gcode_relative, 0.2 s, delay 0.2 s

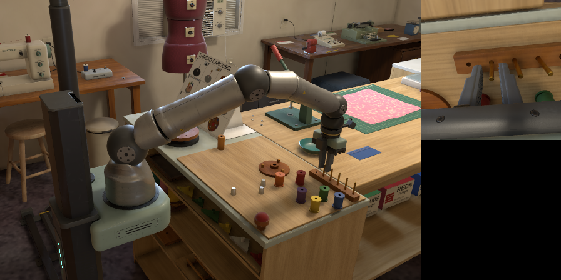R 689 -142 64, 0 0 -100, 0 -100 0, 20. Base. Camera -342 -1039 786, 48 76 -44, 85 -52 3

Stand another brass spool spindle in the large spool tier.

G91 G1 X0.0 Y0.0 Z0.0 A0.0 B0.0 C0.0 S0.0
